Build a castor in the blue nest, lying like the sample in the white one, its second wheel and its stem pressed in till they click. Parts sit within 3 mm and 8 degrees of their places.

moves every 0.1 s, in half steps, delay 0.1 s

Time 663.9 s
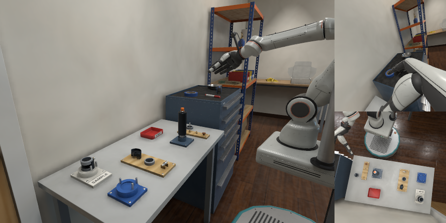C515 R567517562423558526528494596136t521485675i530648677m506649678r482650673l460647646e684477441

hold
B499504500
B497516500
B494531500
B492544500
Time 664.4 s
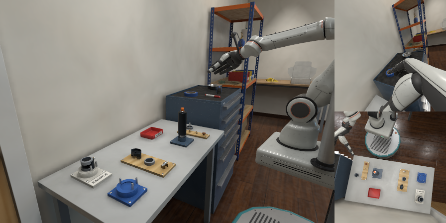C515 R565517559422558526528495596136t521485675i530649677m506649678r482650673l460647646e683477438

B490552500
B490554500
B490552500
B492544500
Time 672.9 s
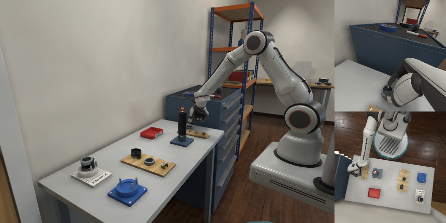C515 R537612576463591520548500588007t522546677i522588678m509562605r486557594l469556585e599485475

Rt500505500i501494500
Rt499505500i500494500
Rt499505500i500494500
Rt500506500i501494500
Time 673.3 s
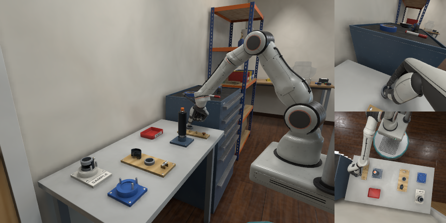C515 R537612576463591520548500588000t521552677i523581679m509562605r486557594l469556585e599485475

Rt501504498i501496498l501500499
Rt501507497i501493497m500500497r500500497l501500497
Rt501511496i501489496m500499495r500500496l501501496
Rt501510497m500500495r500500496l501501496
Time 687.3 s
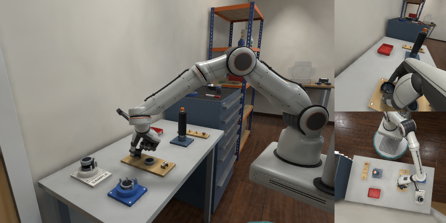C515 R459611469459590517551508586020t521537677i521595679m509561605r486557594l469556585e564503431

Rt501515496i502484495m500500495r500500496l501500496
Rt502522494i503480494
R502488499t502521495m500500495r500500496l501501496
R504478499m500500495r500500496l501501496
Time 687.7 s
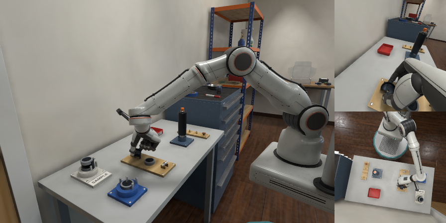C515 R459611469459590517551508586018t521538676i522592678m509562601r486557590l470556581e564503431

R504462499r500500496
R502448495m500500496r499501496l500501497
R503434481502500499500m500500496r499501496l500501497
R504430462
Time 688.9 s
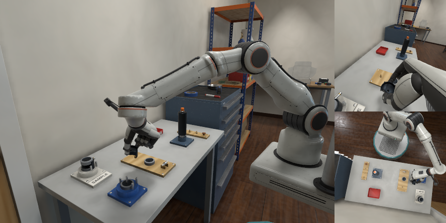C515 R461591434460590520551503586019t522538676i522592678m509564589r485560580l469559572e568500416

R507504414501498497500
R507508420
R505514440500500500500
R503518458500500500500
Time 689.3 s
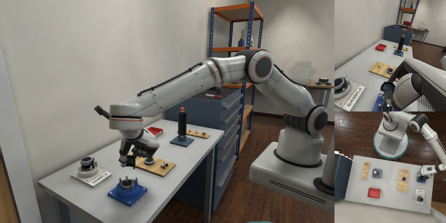C515 R462592414462590521551501586019t522538676i522592678m509564589r485560580l469559572e566507407

R502520478
R503516490
R502508499
hold
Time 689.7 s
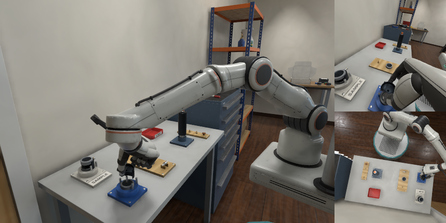C515 R462596407462590522551501586019t522538676i522592678m509564589r485560580l469559572e565511403

hold
hold
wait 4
R503498503500502500500
R501500504496504501500
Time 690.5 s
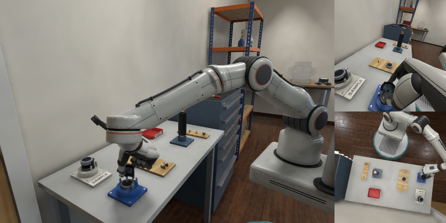C515 R462597407462590521551501586019t522538676i522592678m509564589r485560580l469559572e565511403

R501502504496504501500
R501504504
R503508501
R503510501
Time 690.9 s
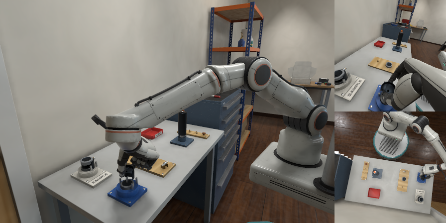C515 R462598408462590521553503585019t522538676i522592678m509564589r485560580l469559572e564511404

R503510501
R503508501
R503506501
R503508501
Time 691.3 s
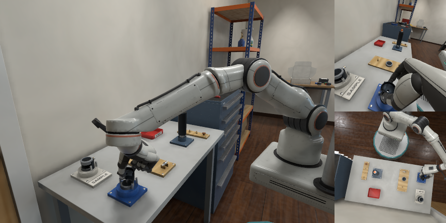C515 R462600408462590521553503585019t522538676i522592678m509564589r485560580l469559572e564512403

R503510501
R503508501
R503508501
R503508501
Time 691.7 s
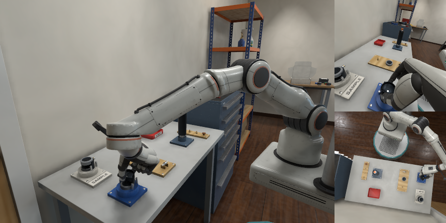C515 R462602408462590521553503585019t522538676i522592678m509564589r485560580l469559572e563513403

R503508501
R503508501
R503506501
hold
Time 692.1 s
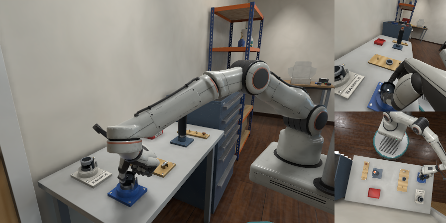C515 R462605408462590521553503585019t522538676i522592678m509564589r485560580l469559572e563514403

hold
R502498499
hold
Rt501510498i501490498
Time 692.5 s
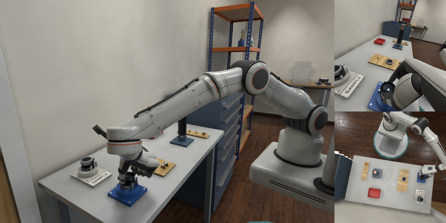C515 R462605408462590521553503585019t522538676i522592678m509564589r485560580l469559572e563514403

R503496501t500499500i500499500
Ri500501500
R503496501t500499500i500501500
Rt500499500i500502500
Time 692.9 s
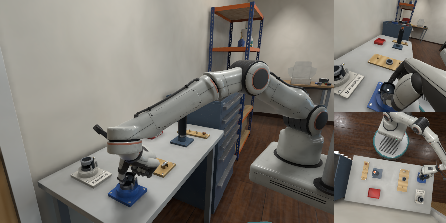C515 R462605408462590521553503585022t521536676i521594678m509564589r485560580l469559572e563514403

Rt500498500i500502500
Rt500491500i500509500m500498506r500499502l501498503
R503496501t500487500i500514500m500497510r500497509l501496505
R503488501i500512500m500498512l500499506
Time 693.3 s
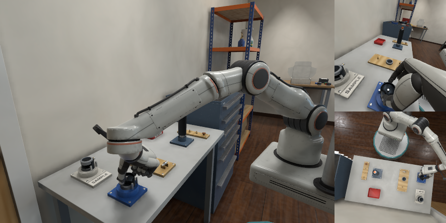C515 R462605408462590521553503585030t521530677i521601678m509563592r486559582l469558574e563514403

R503476501m500500509r500499504l500499504
R507464512500496500500m499501506r500500503l501500502
R516452530500486500500r500500503l501500502
R527458554500476500500m500500502l501500502
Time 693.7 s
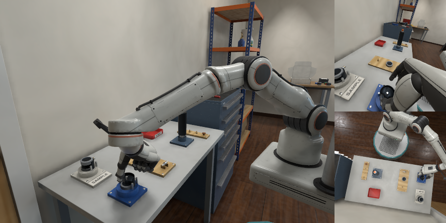C515 R463599410462590520550502586042t521522676i521610678m509562604r486557589l469556580e564511404

R538484571500472500500r500500503l501500502
R544508579502470499500r500500503l501500502
R547516587502468499500l500500503
R548518591502468499500l500500502
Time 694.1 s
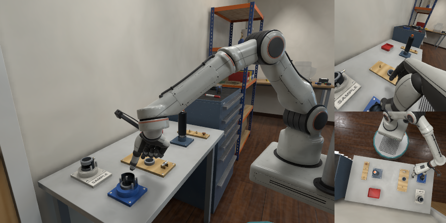C515 R471597425458590511529502596043t521522676i521610678m509562605r486557593l470556582e576492413

R550520594502466499500
R548520591502466499500l501500501
R545516583502470499500
R539514573504474499500
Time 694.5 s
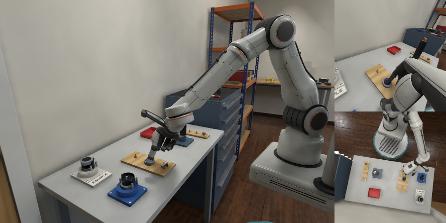C515 R481602444457591500503501600043t521522676i521610678m509562605r486557594l470556584e589481424

R530512559504480499500
R525510546502484499500
R516506530502490499500
R512502519503496501500
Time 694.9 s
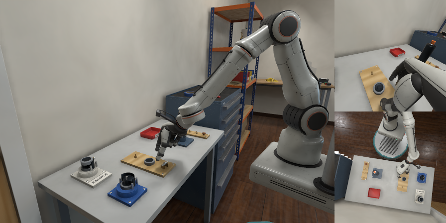C515 R487605455459591494488501599043t521522676i521610678m509562605r486557594l470556585e596476431

R506500509
R503498503500500500500
hold
hold
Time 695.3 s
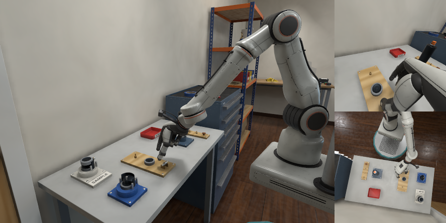C515 R488605456459591494486500599043t521522676i521610678m509562605r486557594l470556585e597476432

R491502499
R480506497
R466510496
R459514495
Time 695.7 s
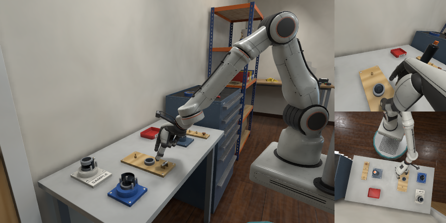C515 R485606456459591494486500599043t521522676i521610678m509562605r486557594l470556585e595477432

R463520493
R474522495
R489522498501498502500
R497518499
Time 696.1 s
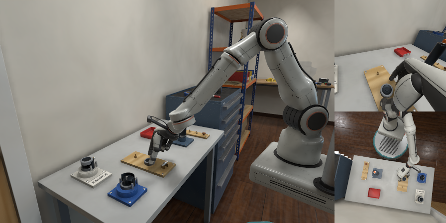C515 R477611455459591494486500599043t521522676i521610678m509562605r486557594l470556585e587481431

R500512500
R502508499
R503504501
hold
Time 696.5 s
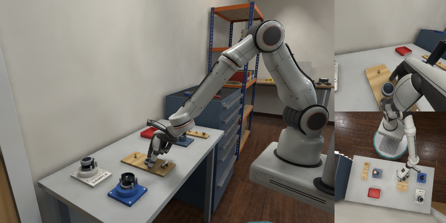C515 R477614455459591494486500599043t521522676i521610678m509562605r486557594l470556585e584483431

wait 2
Rt500506500i500495500
hold
Rt500505500i500494500
Rt500504500i500494500
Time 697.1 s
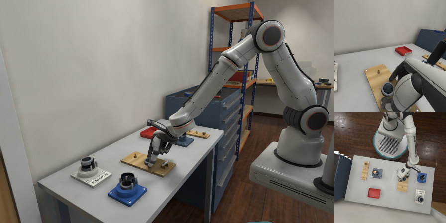C515 R477614455459591494486500599037t521526677i521607678m509562605r486557594l470556585e584483431

Rt500504500i500494500
Rt500504500i500494500
Rt500504500i500494500
Rt500504500i500498500
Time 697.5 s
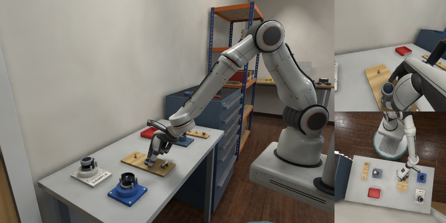C515 R477614455459591494486500599029t522530677i522600678m509562605r486557594l470556585e584483431

Rt500506499i500492498m500500499r500500499l500500499
Rt501513497i501485496m500500496r500500496l500500496
Rt501520495i502479494m500499495l501500496
Ri503481495m500500495r500500496l501501496
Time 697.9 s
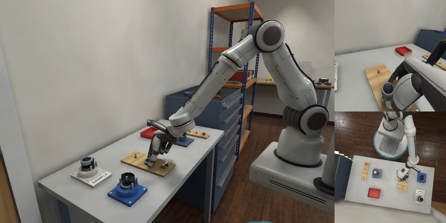C515 R477614455459591494486500599027t521531677i521598678m509562604r486557592l469556583e584483431

R503492501t502521496i503480496m500500495r500500496l501501496
R502484499i503480495m500500496r500501496
R502470499m500500496r500501496l500501497
R502454499m500500496r500501496l500501497
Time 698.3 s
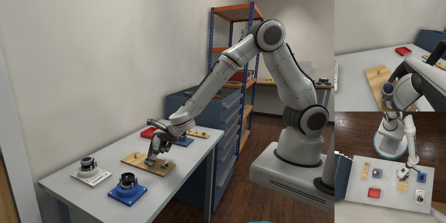C515 R477613455459591494486500599026t521533676i522598678m509562597r486557587l470557578e585482431

R500436494500498500500m500500496r500501496l500501497
R495422481500496500500m500501496r500501496l500501497
R488422458500496500500
R482440432500496500500m500502498r499502498l500501498
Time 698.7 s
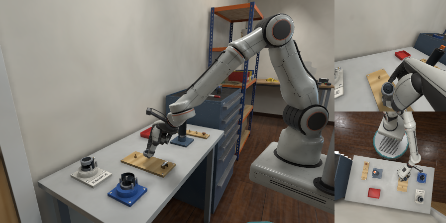C515 R476600453459591494484499599026t521532676i522597678m509562592r486559582l469558574e592478431

R475462413500496500500
R471484404499496498500
R470496402499496498500
R470498400498496501500
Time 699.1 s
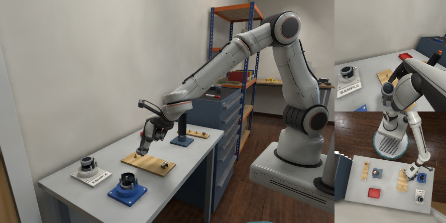C515 R471591435459591493482499598027t521532676i522597678m509564590r486560580l469560572e593478426

R472502408499496503500
R475504413499494503500
R479510429
R484516444
